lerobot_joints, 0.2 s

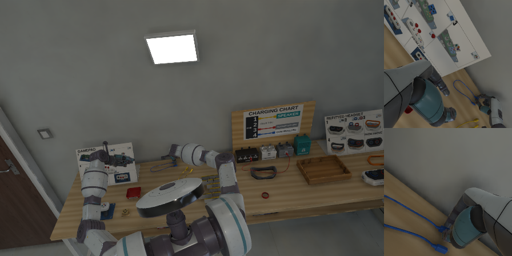R joints 104 28 -91 59 45 -50 61, 1024 -210 823, 10 -2 -99, 98 -19 10, 0, tips 21 45 153, 25 69 154, 9 55 83. L joints 88 26 -35 69 72 -84 88, 937 107 1032, -7 -91 -40, -57 -29 77, 18, tips 21 -31 153, 22 -85 155, 9 -54 93. Torso joints 433. Base. Camera -501 76 2186, 78 -24 -57, -37 -92 -12
{"right_j1.pos": 104.0, "right_j2.pos": 27.7, "right_j3.pos": -90.6, "right_j4.pos": 59.1, "right_j5.pos": 45.4, "right_j6.pos": -50.4, "right_j7.pos": 60.7, "right_grip.pos": 0, "right_thumb_x.pos": 21.2, "right_thumb_y.pos": 45.2, "right_thumb_z.pos": 152.6, "right_index_x.pos": 24.5, "right_index_y.pos": 69.2, "right_index_z.pos": 154.5, "right_middle_x.pos": 8.9, "right_middle_y.pos": 54.7, "right_middle_z.pos": 82.7, "left_j1.pos": 88.5, "left_j2.pos": 25.8, "left_j3.pos": -34.5, "left_j4.pos": 68.9, "left_j5.pos": 71.9, "left_j6.pos": -83.8, "left_j7.pos": 88.2, "left_grip.pos": 15, "left_thumb_x.pos": 21.2, "left_thumb_y.pos": -31.2, "left_thumb_z.pos": 153.4, "left_index_x.pos": 22.5, "left_index_y.pos": -85.1, "left_index_z.pos": 155.0, "left_middle_x.pos": 8.8, "left_middle_y.pos": -54.4, "left_middle_z.pos": 93.1, "t1.pos": 432.6, "forward.pos": 0.0, "left.pos": 0.0, "turn_left.pos": 0.0}

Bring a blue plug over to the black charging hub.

{"right_j1.pos": 104.4, "right_j2.pos": 28.0, "right_j3.pos": -90.2, "right_j4.pos": 59.7, "right_j5.pos": 45.8, "right_j6.pos": -51.1, "right_j7.pos": 60.4, "right_grip.pos": 0, "right_thumb_x.pos": 23.3, "right_thumb_y.pos": 57.9, "right_thumb_z.pos": 148.6, "right_index_x.pos": 26.5, "right_index_y.pos": 57.4, "right_index_z.pos": 150.4, "right_middle_x.pos": 8.9, "right_middle_y.pos": 54.7, "right_middle_z.pos": 79.3, "left_j1.pos": 88.4, "left_j2.pos": 24.0, "left_j3.pos": -35.1, "left_j4.pos": 67.7, "left_j5.pos": 71.1, "left_j6.pos": -81.6, "left_j7.pos": 85.0, "left_grip.pos": 18, "left_thumb_x.pos": 21.2, "left_thumb_y.pos": -29.2, "left_thumb_z.pos": 153.4, "left_index_x.pos": 22.5, "left_index_y.pos": -87.1, "left_index_z.pos": 155.0, "left_middle_x.pos": 8.7, "left_middle_y.pos": -54.3, "left_middle_z.pos": 93.2, "t1.pos": 432.6, "forward.pos": 0.0, "left.pos": -0.1, "turn_left.pos": 0.0}
